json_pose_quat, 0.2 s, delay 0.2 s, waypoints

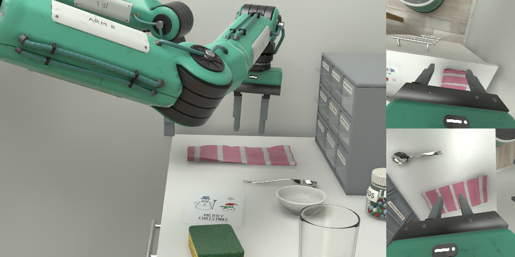R 749 -237 81, -2 3 -100, -61 79 4, 40. L 639 -121 82, 4 3 -100, 71 70 5, 80. Camera -222 -1051 440, 68 68 -28, 71 -70 2
{"right": {"position": [0.749, -0.237, 0.081], "rotation": [0.003, 0.323, -0.946, -0.019], "gripper": 0.040}, "left": {"position": [0.639, -0.121, 0.082], "rotation": [0.011, 0.386, 0.922, 0.020], "gripper": 0.080}}

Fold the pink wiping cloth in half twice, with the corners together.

{"right": {"position": [0.745, -0.229, 0.083], "rotation": [0.005, 0.389, -0.921, 0.006]}, "left": {"position": [0.637, -0.117, 0.084], "rotation": [-0.002, 0.382, 0.924, 0.006]}}
